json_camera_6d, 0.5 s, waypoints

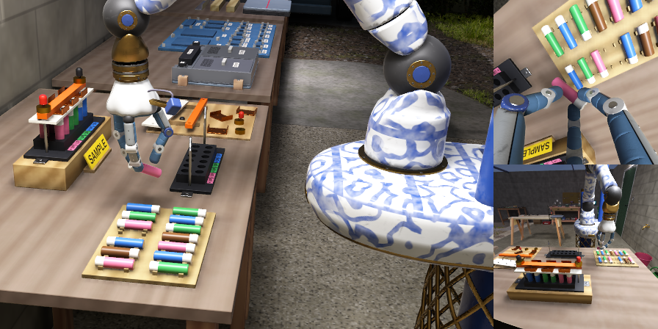R -192 -10 1131, 1 91 41, -90 18 -39, 22, tips 0 -28 147, 13 4 150, -14 5 150. Base. Camera 557, 5 -92 -39
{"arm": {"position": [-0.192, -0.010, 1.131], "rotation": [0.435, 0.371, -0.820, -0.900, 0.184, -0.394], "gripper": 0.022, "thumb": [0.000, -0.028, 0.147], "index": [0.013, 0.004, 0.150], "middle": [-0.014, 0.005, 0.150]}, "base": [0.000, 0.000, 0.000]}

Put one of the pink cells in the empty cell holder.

{"arm": {"position": [-0.142, -0.104, 1.208], "rotation": [0.774, 0.283, -0.567, -0.548, -0.150, -0.823], "gripper": 0.007, "thumb": [0.000, -0.029, 0.146], "index": [0.000, 0.003, 0.145], "middle": [0.001, 0.003, 0.145]}, "base": [0.000, 0.000, 0.000]}
